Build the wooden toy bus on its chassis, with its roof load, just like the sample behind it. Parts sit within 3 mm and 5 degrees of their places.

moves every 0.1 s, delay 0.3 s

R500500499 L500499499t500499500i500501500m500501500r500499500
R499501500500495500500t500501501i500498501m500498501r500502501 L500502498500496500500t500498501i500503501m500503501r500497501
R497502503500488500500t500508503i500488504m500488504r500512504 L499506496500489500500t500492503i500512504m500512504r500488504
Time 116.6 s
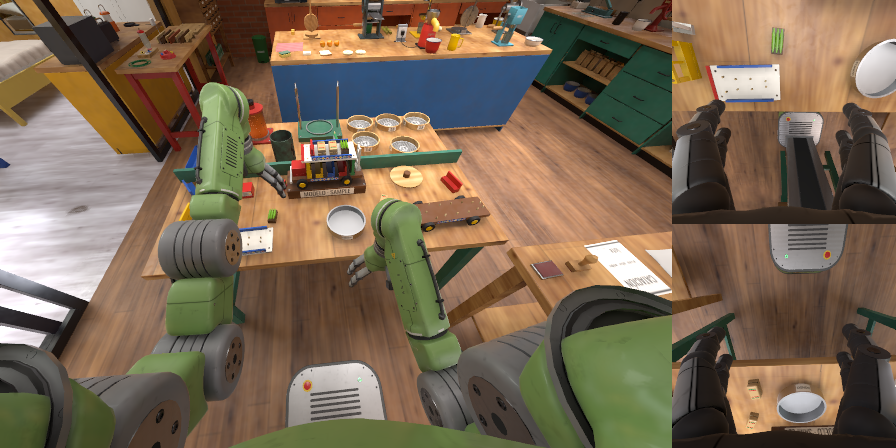C554 R528649314500600500400500491126t518426647i518574647m482574647r482426647e547614245 L440621369500600500600500509126t518574647i518426647m482426647r482574647e445581295

R494504507500479500500t500503500i500498500m500498500r500502500 L497510494500480500500t500498500i500502500m500502500r500498500
R492506510500471500500t500502499i500499499m500499499r500501499e496506512 L496514493500472500500t500498499i500502499m500502499r500498499e499508499
R491508511500466500500t500500498i500501498m500501498r500499498 L496517492500468500500t500500498
R491508512501463500500t500503499i500498499m500498499r500502499 L496519492500465500500t500497499i500502499m500502499r500498499
R490507512501462500500t500504499i500497499m500497499r500503499e496504513 L496519491500463500500t500496499i500503499m500503499r500497499e499512498
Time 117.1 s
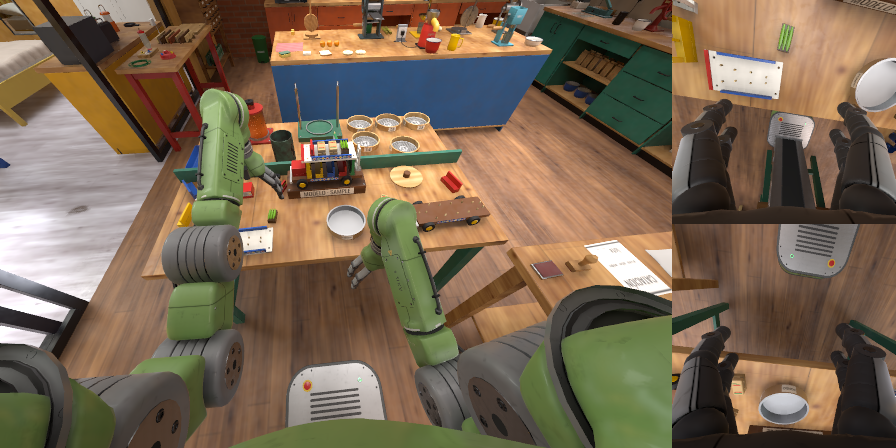C554 R526651317500600500405500468121t518431648i518568648m482568648r482432648e546614247 L439625367500600500595500531121t518569648i518432648m482432648r482568648e444584294

R490508512500462501500t500505500i500496499m500496499r500504499 L496519491500463500500t500495500i500504500m500504500r500496500
R490508513500461501500i500496499m500496499r500504499 L496519491501463500500t500496500i500504500m500504500r500496500
R490508512501461500500t500503500i500495500m500495500r500505500 L495520491500463500500t500496500i500504500m500504500r500496500
R490508512501462500500t500508500i500495500m500495500r500505500e495504512 L495520491500464500500t500492500i500504500m500504500r500496500e499511498
R490508513501462501500t500508500i500494500m500494500r500506500 L496519491500464500500t500497500i500505500m500505500r500495500
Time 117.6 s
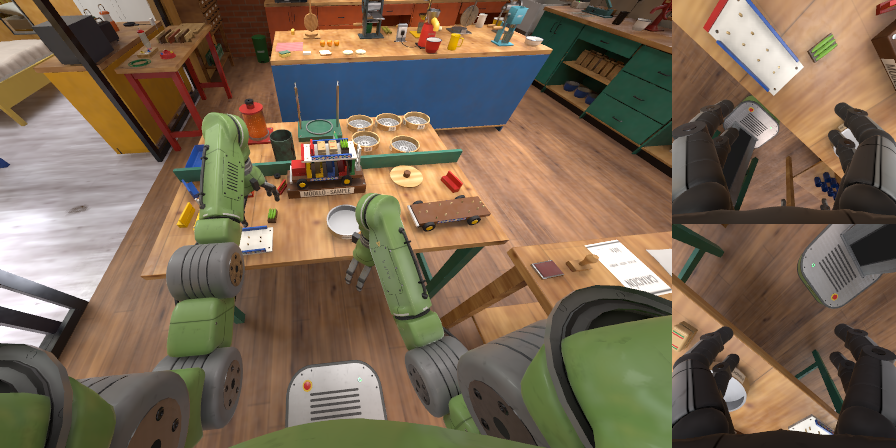C554 R521655324500600499449499414112t518436647i518564647m482564647r482436647e544616254 L437635364500600500555500584112t518564646i518436647m482436647r482564647e444591290

R491507513501462501500t500508500i500495500m500495500r500505500 L497519491500463500500t500494500i500504500m500504500r500496500
R491508512501462500500t500501500i500495500m500495500r500505500 L496519492500463500500t500499500i500505500m500505500r500495500
R490508512501461500500t500504500i500494500m500494500r500506500 L496520491500463500500t500494500i500504500m500504500r500496500
R490508513500461500500t500499500i500494500m500494500r500506500 L495520491500463500500t500493500i500505500m500505500r500495500
R490508512500462500500t500501500 L495519491500463500500t500491500i500505500m500505500r500495500
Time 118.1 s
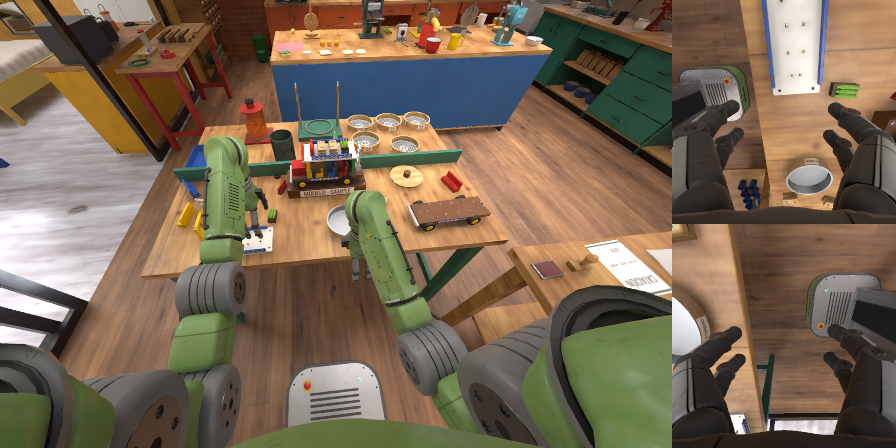C554 R515660331500600500519500402094t518446647i518556646m482556646r482444646e541616261 L435646359500600500489500599097t518556647i518443647m482443647r482557647e443602285

R490508512501462501500t500502500 L496519492499463500500i500505500m500505500r500495500
R491507512501463501500t500504500 L497518492499465500500t500494500i500505500m500505500r500495500
R492507511501466501500t500504500i500492500m500492500r500508500 L497516492500469500500i500505500m500505500r500495500
R494506508501472500500t500508500i500485500m500485500r500515500 L497514493500474500500t500495500i500509500m500509500r500491500
R496503506501480500500t500501500i500501500m500501500r500499500 L498510495500481500500t500495500i500512500m500512500r500488500
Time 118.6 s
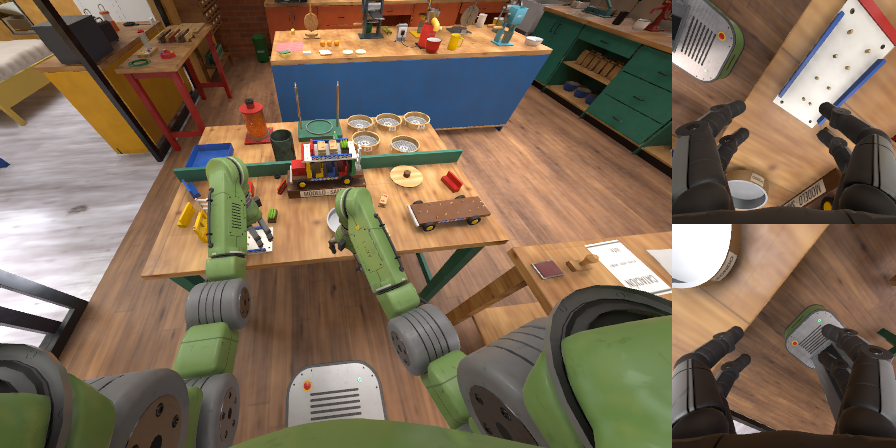C554 R509665339500600500584499446085t518449647i518550646m482550646r482450646e538614269 L432657355500600500424500564079t518545647i518450647m482450647r482550647e442615281

R497501503500488500500t500498500 L499505497500489500500t500495500i500512500m500512500r500488500
Lt500491500i500511500m500511500r500489500
Ri500504500m500504500r500496500 Lt500494499i500508499m500508499r500492499
Lt500483496i500523494m500523494r500477494
Lt500497500i500502500m500502500r500498500e500508502
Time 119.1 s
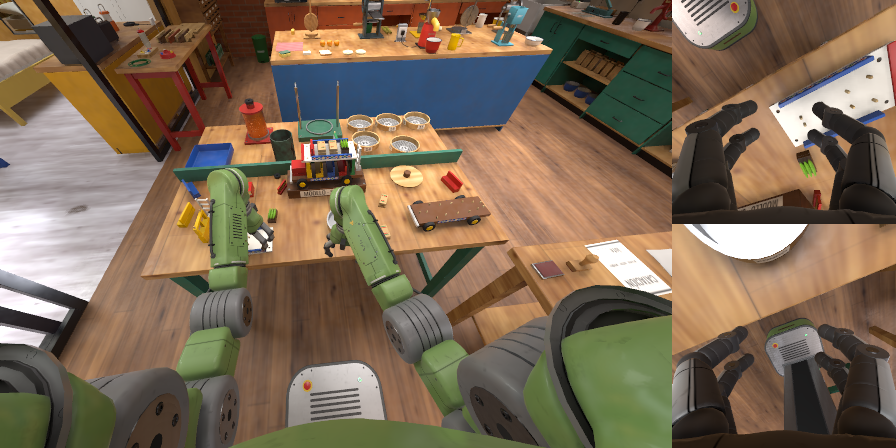C554 R507667343501600500597499476080t518451647i518547647m482547647r482453647e536613272 L431662353500600500408500539058t518538647i518464647m482464647r482536647e442620279

Lt500493500i500509499m500509499r500491499
Lt500505502i500491502m500491502r500509502
R501499499 Li500493501m500493501r500507501
hold
hold
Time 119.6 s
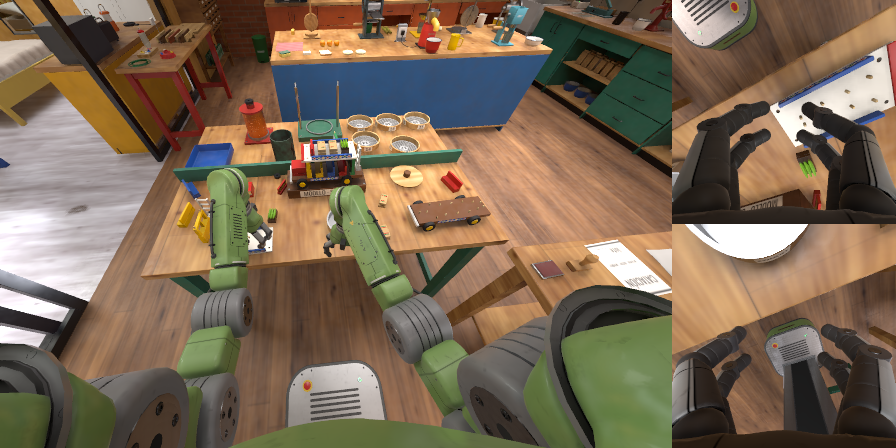C554 R507667343500600500597499476083t518450647i518549647m482549647r482450647e536613272 L431662353500600500408500539032t518526646i518478645m482478645r482522645e442621279

hold
hold
R501497499 L500497499
R501491499e501493500 L500491499e501495501
R500483499e500487500 L501483499e501489502
R500482499e500486501 L501482499e501486502
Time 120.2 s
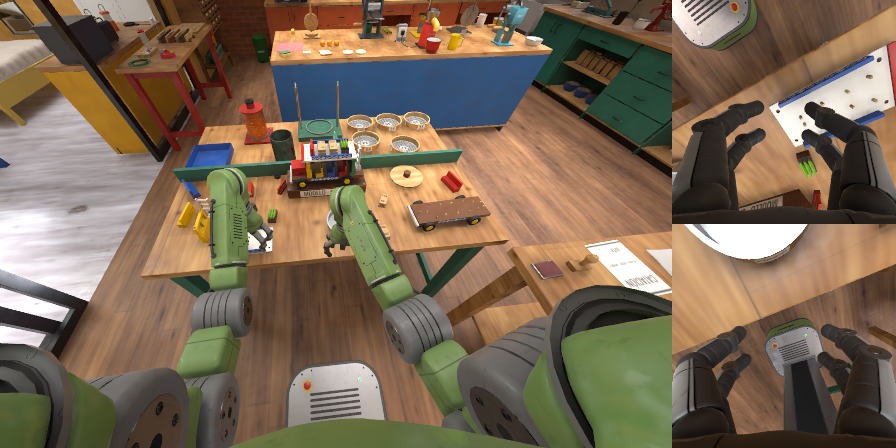C554 R507667343500600500597499476083t518450647i518549647m482549647r482450647e536613272 L431662353500600500408500539044t518530646i518470646m482470646r482530646e442621280

R500486498e500487501 L501485499e501486501
R501488498e501487500 L500487499500499500500e501487500
R500486499e501486500 L500486499e501487501
R500486499e500487501 L500486499e501487501
R500487499e500488501 L501486499e501487501
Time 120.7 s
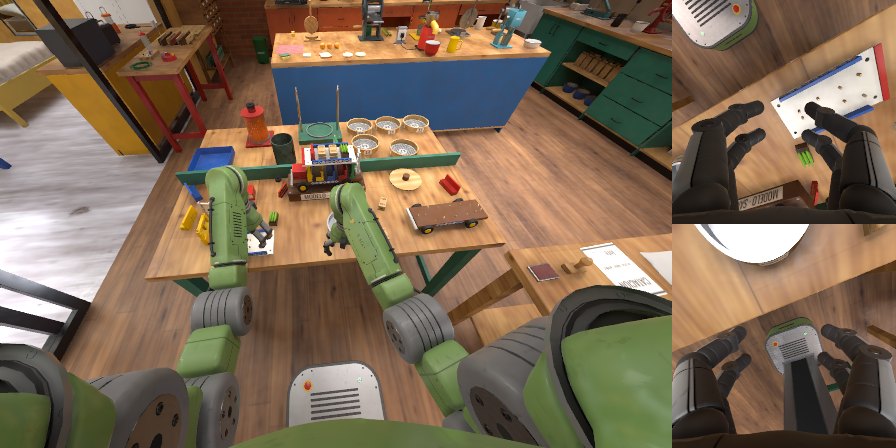C554 R507665343500600500597500476083t518450647i518549647m482549647r482450647e536613272 L431660353500600500408500539044t518530646i518470646m482470646r482530646e442621280

R501488499e501488500 L501487499e501488500
R501486499e501487501 L501486499e501487501
R501487499e500487501 L500487499e500487501
R500487499e500487501 L500487499e500487500
R500487499e500487501 L500487498e501487500
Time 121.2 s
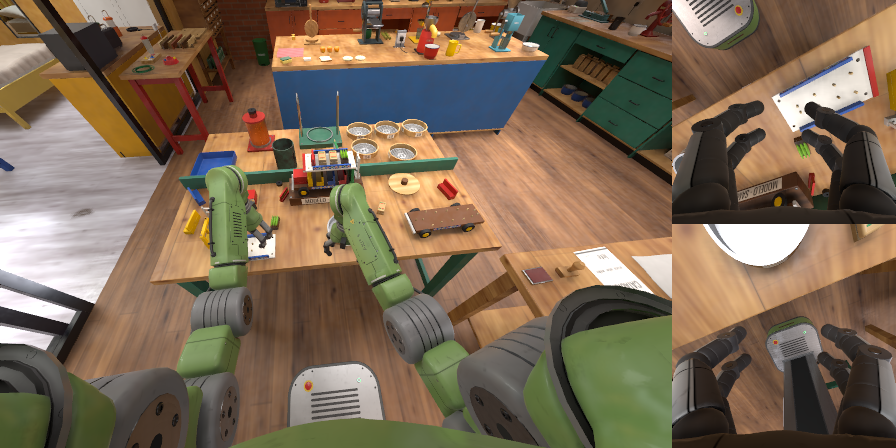C554 R507665342500600500597500476083t518450647i518549647m482549647r482450647e536613272 L431660353500600500408500538044t518530646i518470646m482470646r482530646e442621280

R500486499e500487501 L501485498e501487501
R501487499e501488500 L501487499e501488501
R501492499e501490500 L500492499e501491501
Re500495500 L500497499e500495500
Le500499501
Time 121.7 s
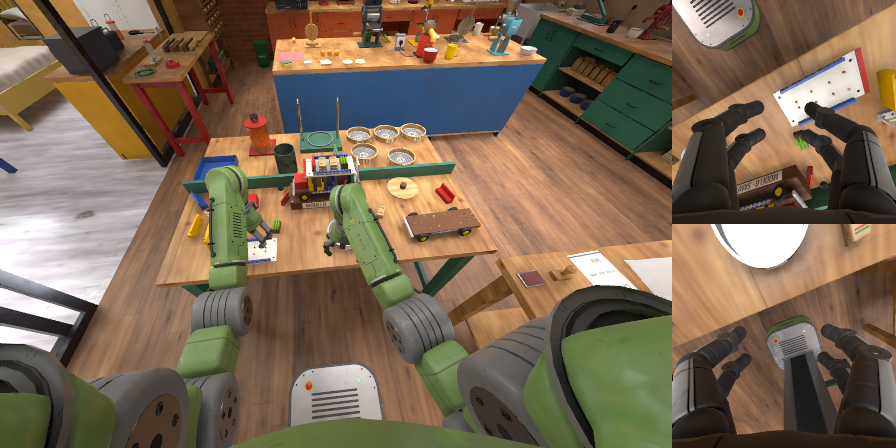C554 R507665342500600500597500476083t518450647i518549647m482549647r482450647e536613272 L431660353500600500408500538044t518530646i518470646m482470646r482530646e442621280

Re500500500 Le501500501
hold
hold
B503500502
B509501506
B516503511
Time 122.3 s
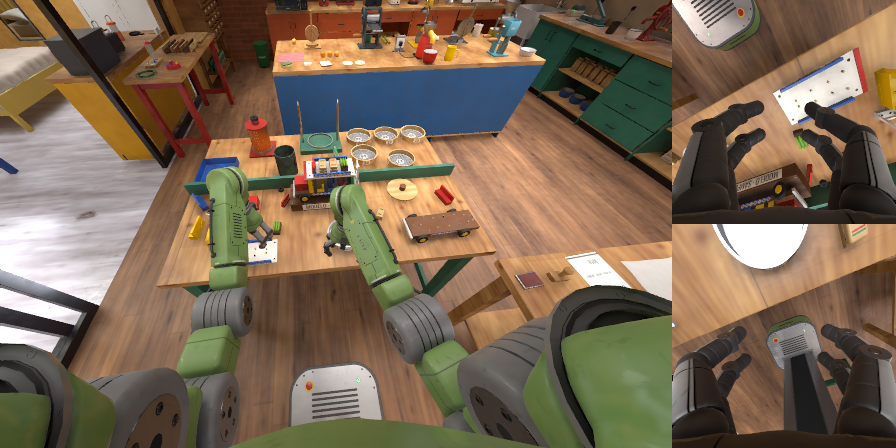C554 R507666343500600500597500476083t518450647i518549647m482550647r482450647e536612271 L431661353500600500408500538044t518530646i518470646m482470646r482530646e442620280

B523504516
B530505520
R498500502500500500500 B535507524
R499500501 B540508528
B545509531
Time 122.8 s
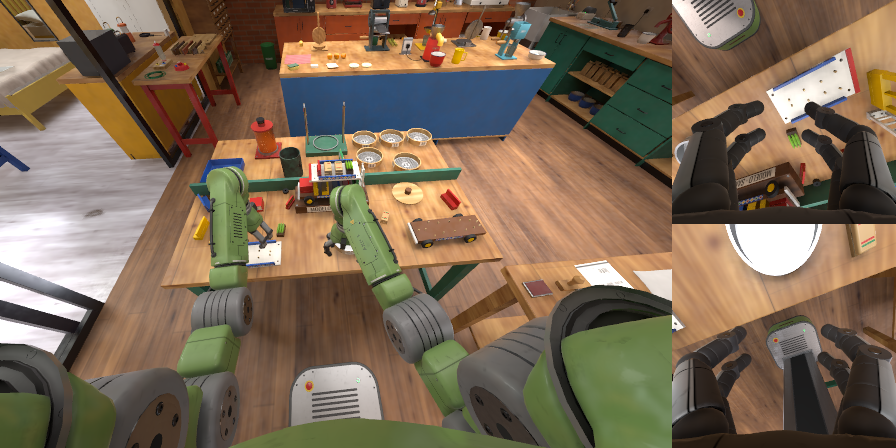C553 R506666344500600500597500476083t518450647i518549647m482550647r482450647e535613274 L430661354500600500408500538044t518530646i518470646m482470646r482530646e441621282

B549509533
B551510535
B553510537
B554510537
B554510537
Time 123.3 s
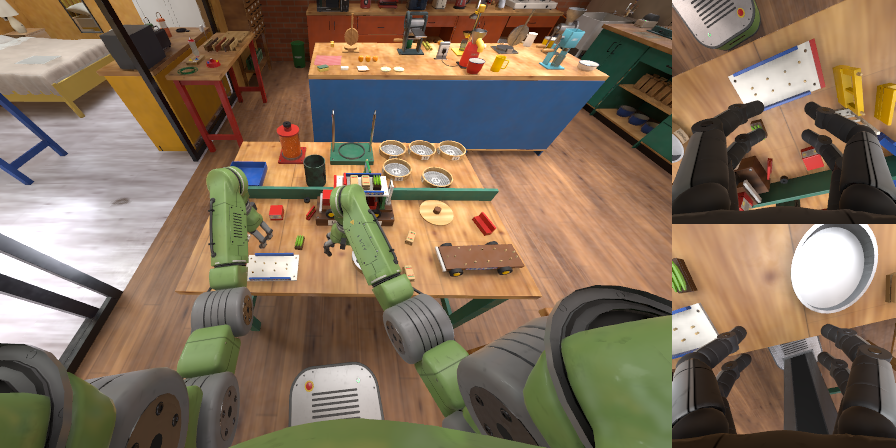C553 R507666343500600500597500476083t518450647i518549647m482550647r482450647e536612272 L431661353500600500407500538044t518530646i518470646m482470646r482530646e442620280

B552510536
B550510535
B547509532
B544508530
B539507527
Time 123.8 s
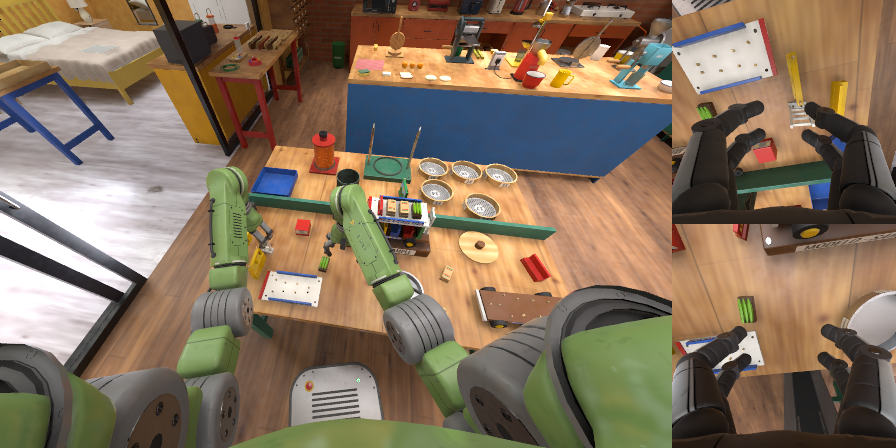C554 R507666342500600500597500476083t518450647i518549647m482550647r482450647e536612271 L431661353500600500407500538044t518530646i518470646m482470646r482530646e442620279

B532506523
B526505518
B520504514
B513502509
B506501504
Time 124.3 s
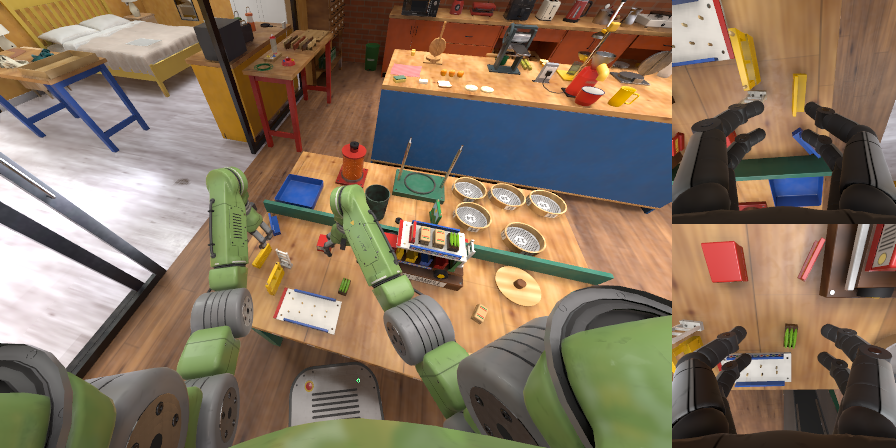C554 R507666342500600500597500476083t518450647i518549647m482550647r482450647e537612270 L431662352500600500408501538044t518530646i518470646m482470646r482530646e442620278

hold
hold
hold
hold
hold
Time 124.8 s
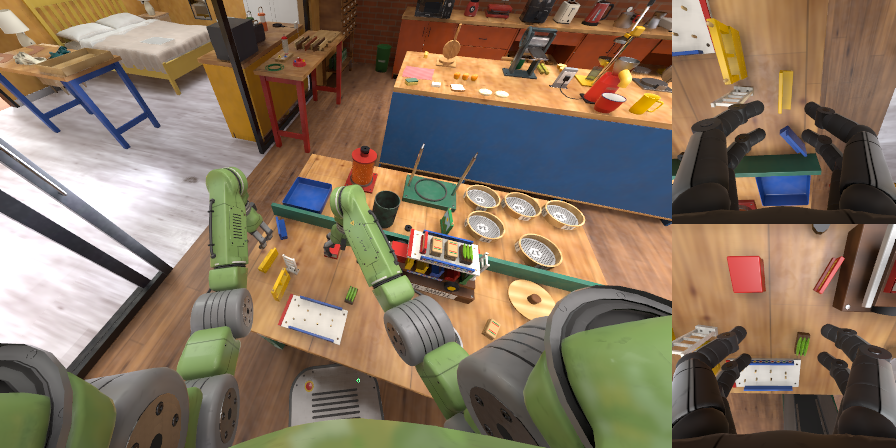C554 R507666342500600500597500476083t518450647i518549647m482550647r482450647e537612270 L431661352500600500408500538044t518530646i518470646m482470646r482530646e442620278

hold
hold
hold
hold
R496504507 L501505498
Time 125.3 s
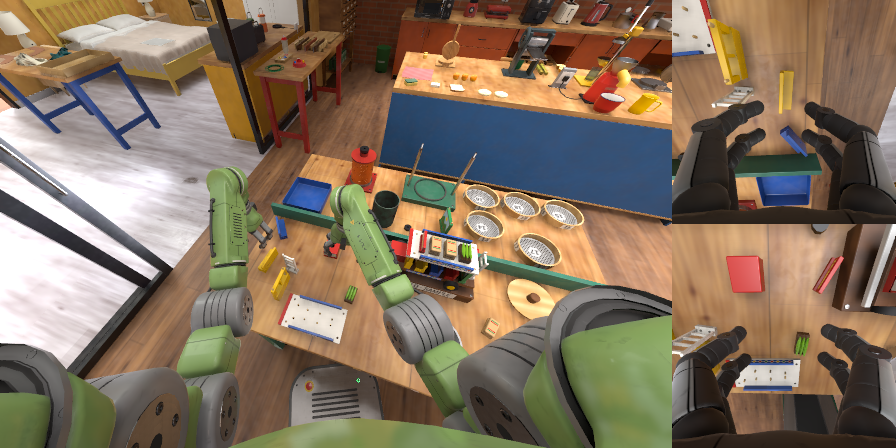C554 R507666343500600500597500476083t518450647i518549647m482550647r482450647e536612271 L431662353500600500408500538044t518530646i518470646m482470646r482530646e442620280

R490510517 L501512498
R484516525 L502519498
R481519531 L501523498
R481519532 L501524497
R482518530501500501500 L502522497
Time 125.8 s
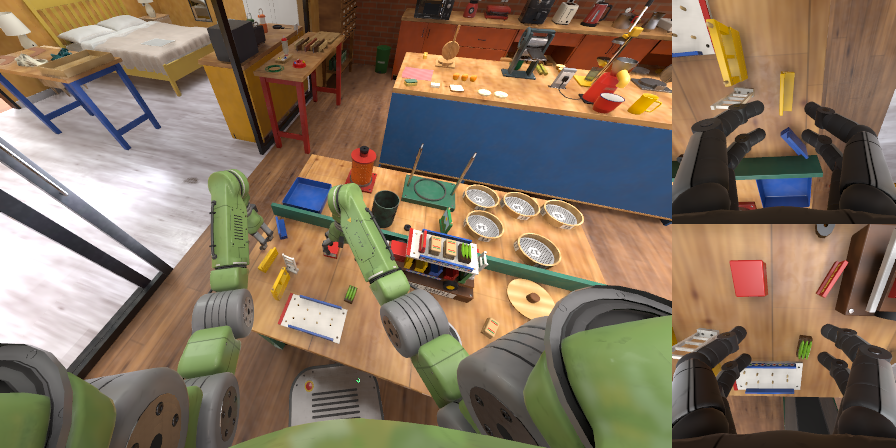C553 R504668347500600500597500476083t518450647i518550647m482550647r482450647e534613276 L431664353500600500407500538044t518530646i518470646m482470646r482530646e442622280

R485514524 L502516496
R490509516 L502511497
R495504507 L501505497
R499501502 L501501498
hold
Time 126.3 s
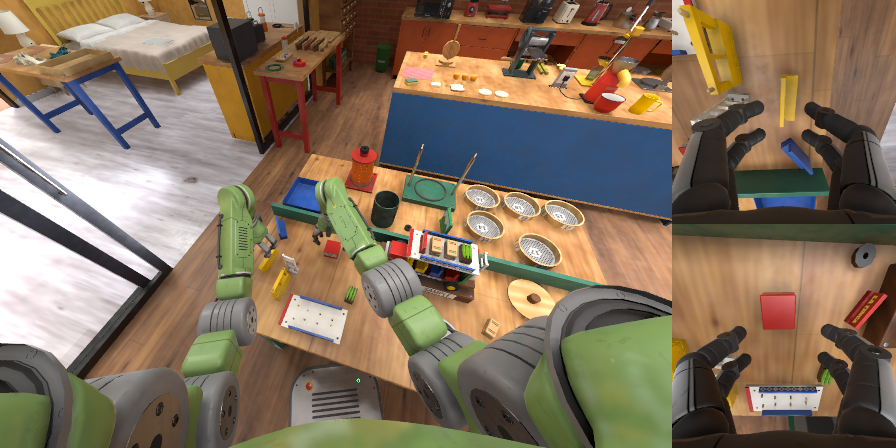C554 R495679362501600499597499476083t518450647i518550647m482550647r482450647e527612291 L432676351500600500408500538044t518530646i518470646m482470646r482530646e443628276

hold
hold
hold
L501498499
hold
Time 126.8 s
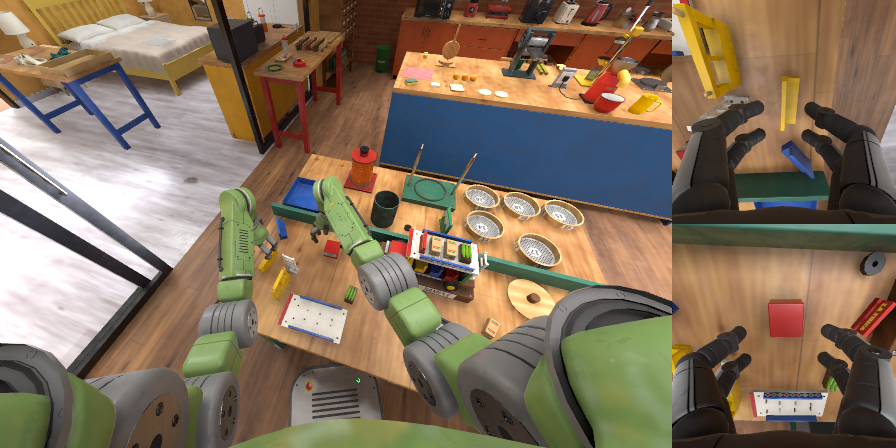C554 R493680365500600500597500476083t518450647i518550647m482550647r482450647e525612294 L432678351500600500408500538044t518530646i518470646m482470646r482530646e443629276

R501499498
hold
hold
hold
R502507500t500503500i500498500m500498500r500502500 L501507500
R503515501t500508500i500490500m500490500r500510500 L502515502501501501500t500493499i500509499m500509499r500491499
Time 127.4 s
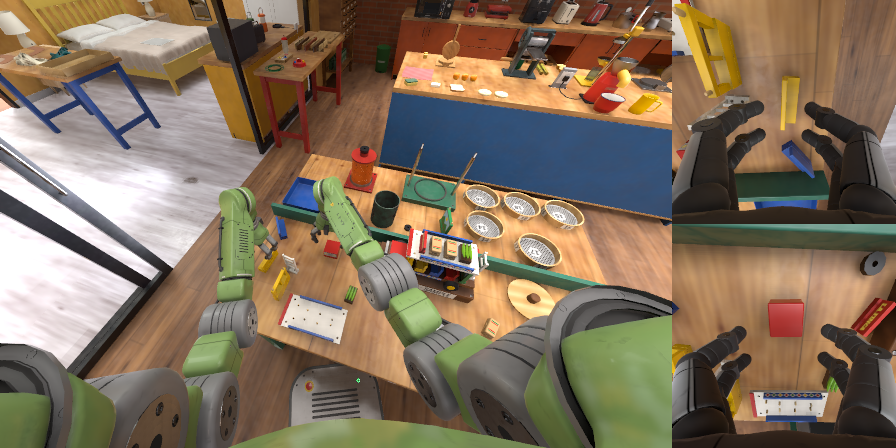C554 R494680364500600500597500476083t518450647i518550647m482550647r482450647e525612294 L432677351500600500408500538044t518530646i518470646m482470646r482530646e443629276

R504522502500501500500t500503500i500498500m500498500r500502500 L502522503t500498500i500501500m500501500r500499500
R504526502t500502500i500495500m500495500r500505500 L503527504t500496500i500504500m500504500r500496500
R503526501500501500500t500513499i500480498m500480498r500520498 L503527503500501500500t500496501i500503501m500503501r500497501
R502523500t500498500i500499500m500499500r500501500 L502524501
R501519499t500497500i500505500m500505500r500495500 L501519499t500495500i500504500m500504500r500496500
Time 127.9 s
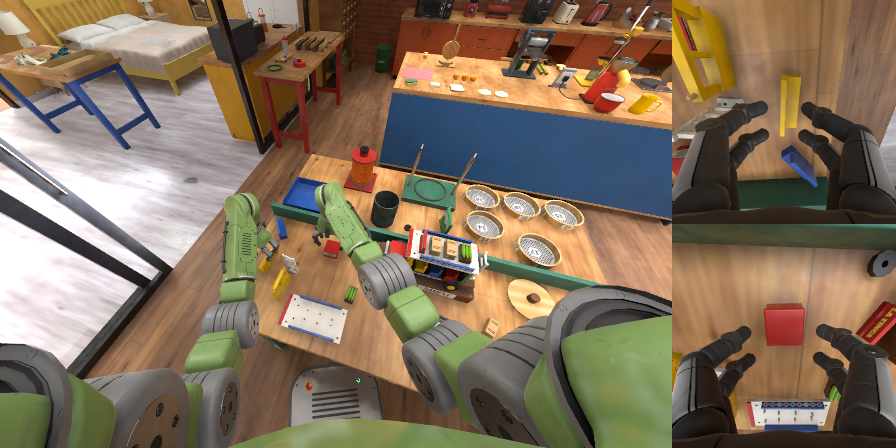C554 R495687365500600500597500475073t518455647i518545647m482545647r482455647e525614295 L432685353500600500408499539037t518527646i518473646m482473646r482527646e443631276

R501514498r500489500 L500514498t500497499i500504499m500504499r500496499
R501507498r500495500 L500507499t500490497i500514496m500514496r500486496
Rr500498500 Lt500499500i500501500m500501500r500499500
Lt500494499i500508498m500508498r500492498
Lt500504501i500495502m500495502r500505502
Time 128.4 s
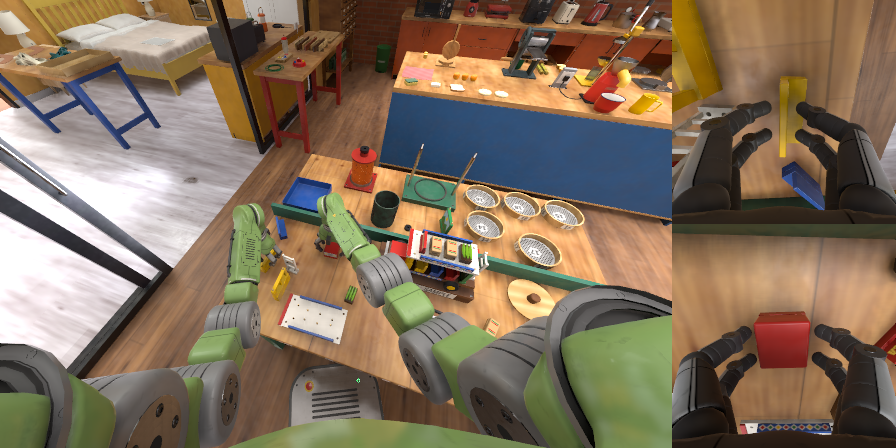C554 R495699365500600499597500474071t518456647i518543647m482543647r482457646e525617296 L433696353500600500408500540025t518520646i518479646m482479646r482521646e443633276

Rt500503500i500497500m500497500r500503500 Lt500500501i500499502m500499502r500501502
Rt500508500i500491500m500491500r500508500 Lt500498501i500501502m500501502r500499502
Rt500512500i500488500m500488500r500512500
Rt500511500i500489500m500489500r500512500 Lt500495500i500505500m500505500r500495500
Rt500506499i500490499m500490499r500510499 Lt500495500i500506500m500506500r500494500
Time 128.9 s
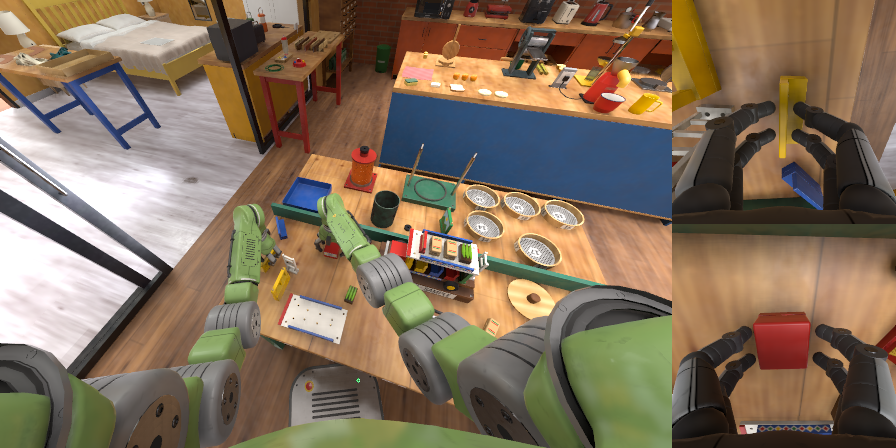C554 R495699366500600500597500474065t518459647i518541647m482541647r482459647e525617296 L433696353500600500408499540017t518516646i518483647m482483647r482517647e443633276

Rt500517495i500473492m500474492r500525493 Lt500495500i500506500m500506500r500494500
Rt500529490i500458483m500458483r500541484 Lt500495500i500506500m500506500r500494500
Rt500531489i500456481m500456481r500543482 Lt500495497i500509496m500509496r500491496
Ri500457482m500457482r500543482 Lt500484491i500525486m500525486r500475486
Lt500474484i500538474m500538474r500463474
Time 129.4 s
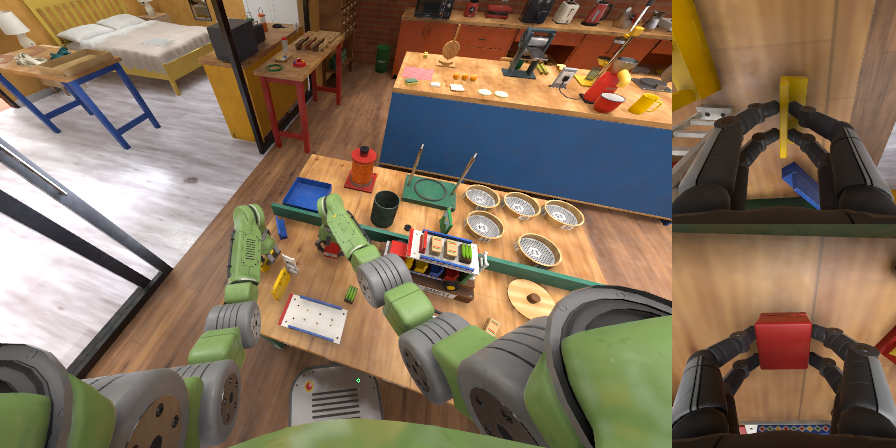C554 R495699366500600500597500474052t518466646i518534646m482534646r482465646e525617296 L433696353500600500408499540006t518511647i518488648m482489648r482511647e443633276

R500497499 L501498499t500471481i500540470m500540470r500460470
R500489498 L501491498t500472482i500540471m500540471r500460471
R500480495500502500500 L501482498501499500500
R495478483500511500500 L502472495501493500500r500461472
R489480469500521500500 L504466490500486500500
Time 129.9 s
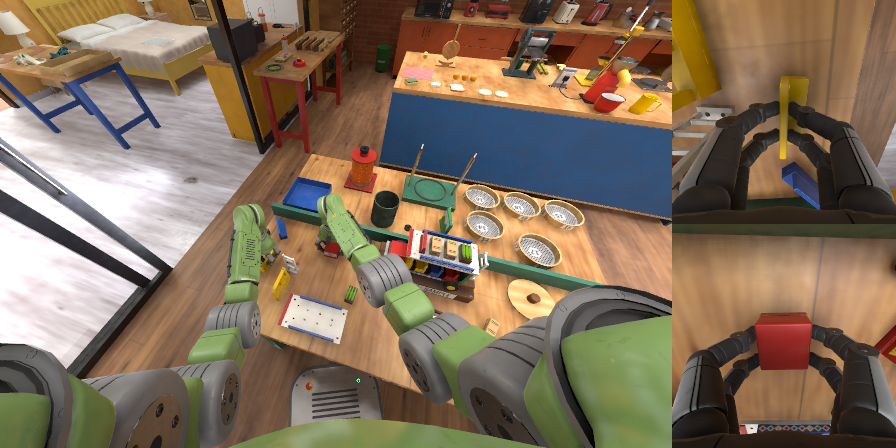C554 R495698365500600500597500474051t518466646i518534646m482533646r482466646e525617296 L433696353500600500408500540002t518509645i518491646m482491646r482509646e444633276

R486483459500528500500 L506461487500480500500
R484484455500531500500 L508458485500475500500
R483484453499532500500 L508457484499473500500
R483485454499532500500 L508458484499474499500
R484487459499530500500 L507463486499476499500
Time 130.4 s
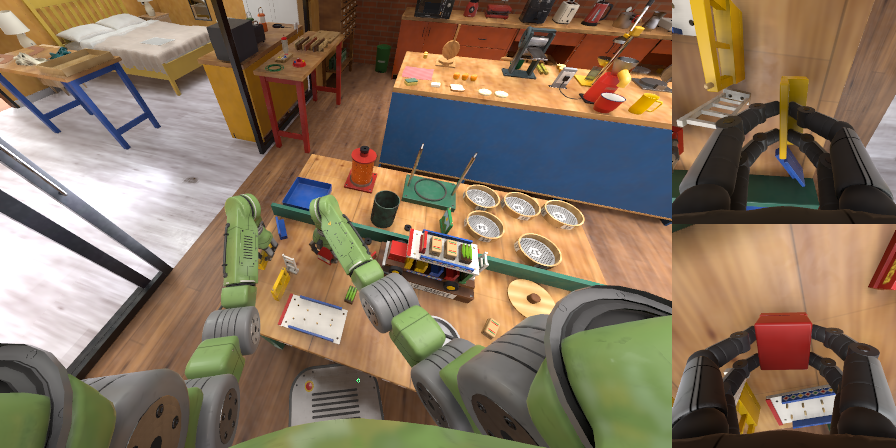C554 R490687352500600501583501444051t518466646i518534646m482533646r482466646e526620285 L435679349499600501401499517002t518509645i518491646m482491646r482509646e444632273

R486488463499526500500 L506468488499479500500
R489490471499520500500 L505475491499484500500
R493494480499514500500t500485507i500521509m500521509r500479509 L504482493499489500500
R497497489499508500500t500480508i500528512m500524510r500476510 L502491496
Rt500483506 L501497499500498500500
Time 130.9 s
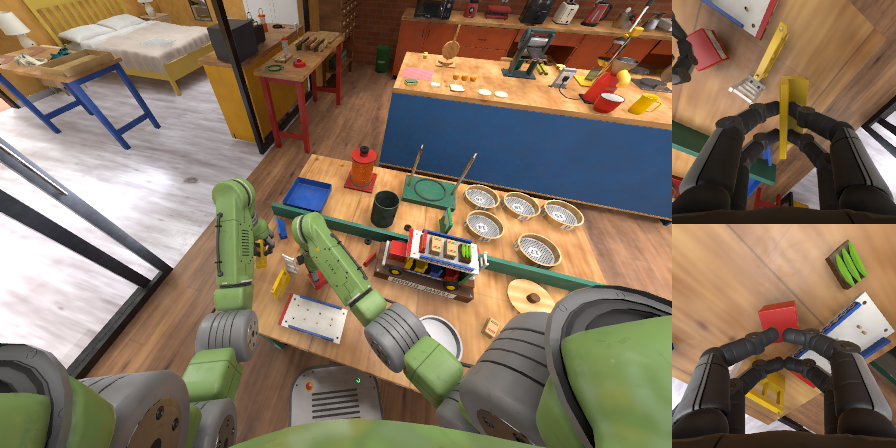C554 R481680331500600501543501410000t518490639i518502635m482505637r482494637e529624270 L438660342500600501404500474002t518509645i518491646m482491646r482509646e445626270

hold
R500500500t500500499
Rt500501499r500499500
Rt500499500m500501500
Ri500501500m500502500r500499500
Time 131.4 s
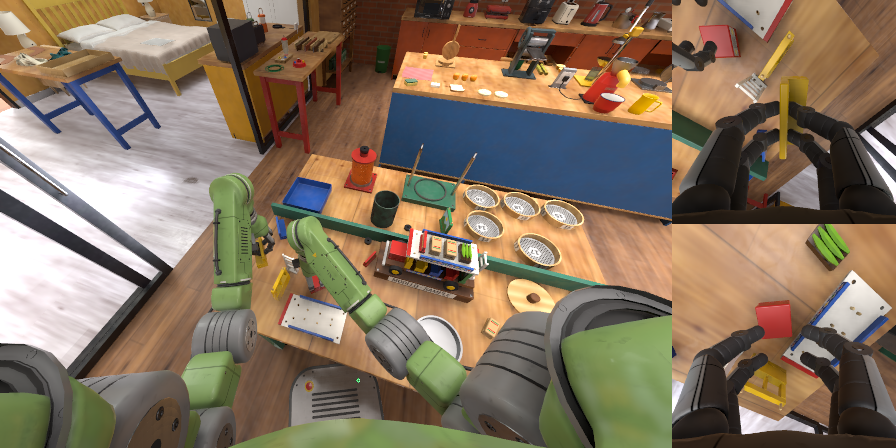C554 R480679327500600500533500406041t518471647i518528647m482528646r482471647e529624267 L439657341500600501406500466002t518509645i518491646m482491646r482509646e446622269

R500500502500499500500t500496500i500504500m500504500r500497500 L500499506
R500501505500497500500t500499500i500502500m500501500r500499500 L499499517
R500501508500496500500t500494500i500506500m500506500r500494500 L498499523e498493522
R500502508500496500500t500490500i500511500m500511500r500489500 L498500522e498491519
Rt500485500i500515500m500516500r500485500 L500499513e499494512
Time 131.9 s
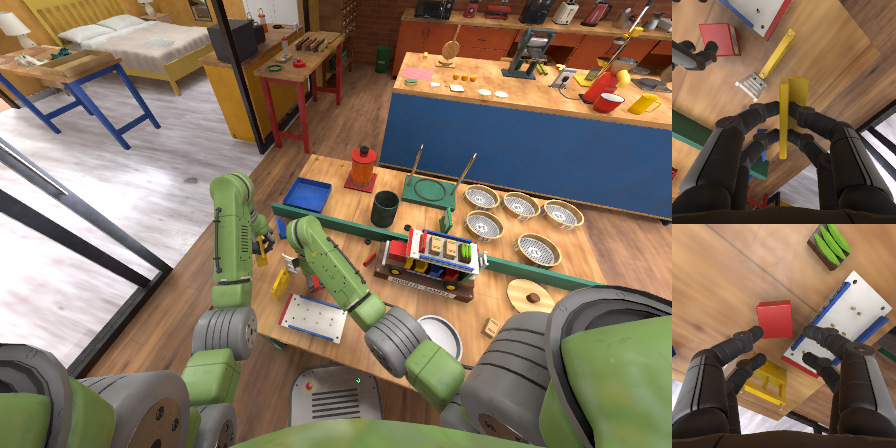C553 R479679328500600500535500406046t518469646i518531647m482531647r482469647e529624269 L438656344500600501406500466002t518509645i518491646m482491646r482509646e445622271

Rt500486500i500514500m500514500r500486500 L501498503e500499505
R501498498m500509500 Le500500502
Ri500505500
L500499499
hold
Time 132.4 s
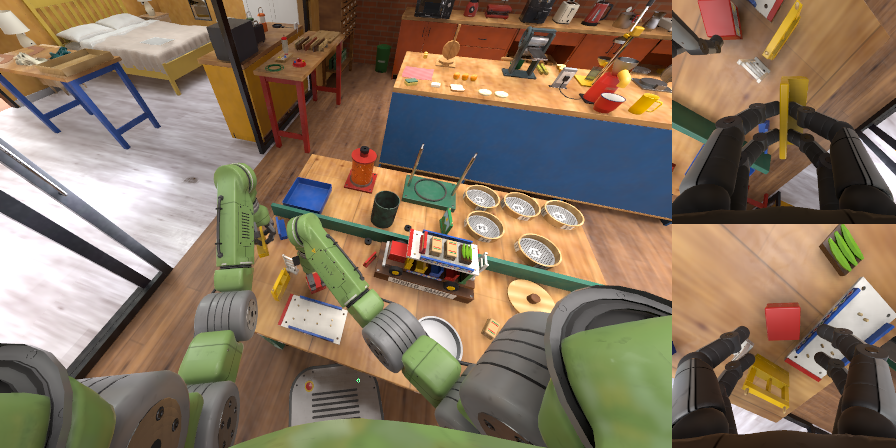C554 R479680330500600500539500408078t518452647i518547647m482547647r482453647e528624269 L438657351500600500406500466002t518509645i518491646m482491646r482509646e445619278

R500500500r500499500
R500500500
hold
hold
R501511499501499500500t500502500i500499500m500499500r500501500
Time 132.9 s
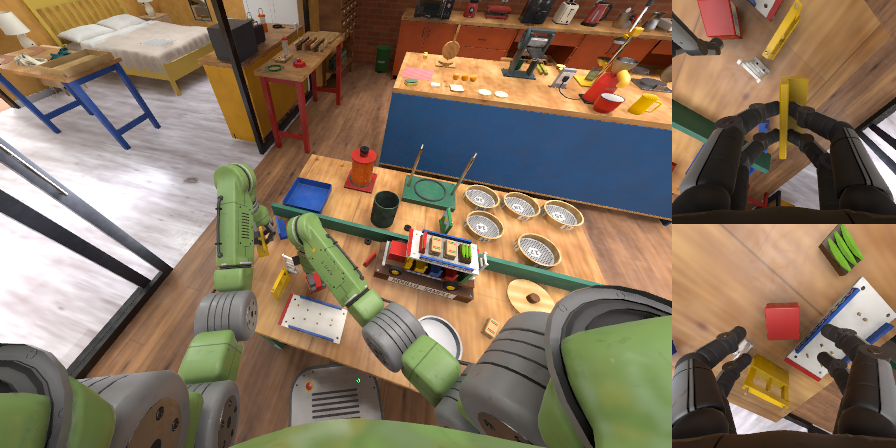C554 R479680330500600500539500408083t518450647i518550647m482549647r482451647e528624270 L438657351500600500406500466002t518509645i518491646m482491646r482509646e445620278

R501523499t500505500i500496500m500495500r500504500
R501531499t500505500 L501499499
R501533499t500499500i500500499m500500499r500500499
R501530499t500506500i500489500m500489500r500511500
R501522499t500499500i500498500m500499500r500502500
